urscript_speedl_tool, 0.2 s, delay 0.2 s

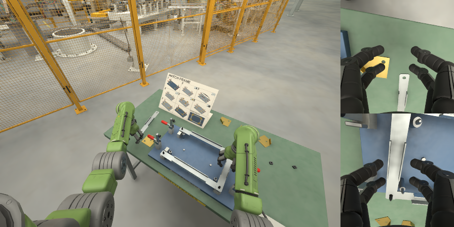R 303 701 331, 0 100 0, -91 0 42, 46, tips 19 -31 147, 18 31 147, -18 30 147, -18 -31 146. L -232 743 526, 0 100 -1, -90 0 43, 45, tips 18 31 146, 18 -30 146, -18 -31 146, -18 31 146. Base. Camera 1673, 0 70 71, 100 0 0

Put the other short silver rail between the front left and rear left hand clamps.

speedl(in_tool([-0.098, -0.002, -0.081, 0.00, 0.00, -0.95]), a=5) # right
rq_move(162) # right
set_thumb([0.000, 0.000, 0.000]) # right
set_index([0.000, 0.000, 0.000]) # right
set_middle([0.000, 0.000, 0.000]) # right
set_ring([0.000, 0.000, 0.000]) # right
speedl(in_tool([0.000, 0.000, 0.000, 0.00, 0.00, 0.00]), a=5) # left
rq_move(163) # left
set_thumb([0.000, 0.000, 0.000]) # left
set_index([0.000, 0.000, 0.000]) # left
set_middle([0.000, 0.000, 0.000]) # left
set_ring([0.000, 0.000, 0.000]) # left
set_base([0.000, 0.000, 0.00])
